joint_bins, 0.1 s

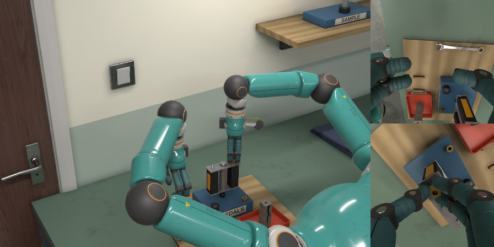R joints 138 50 -79 91 116 -97 -62, 475 -37 1057, -1 1 -100, -70 71 1, 2, tips 0 -10 146, 12 8 146, -12 10 147. L joints 153 82 -99 107 -57 98 40, 438 234 1082, 0 1 -100, 97 -26 0, 46, tips 0 32 129, 12 -31 131, -12 -31 131. Torso joints 385. Base. Camera -500 986 1962, 67 -57 -49, -65 -76 -1

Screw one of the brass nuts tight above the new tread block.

131 128 124 128 130 129 172 0 128 128 128 128 128 128 128 128 128 128 128 128 128 128 128 128 93 128 128 128 128 128 128 128 128 128 128 128 128 128
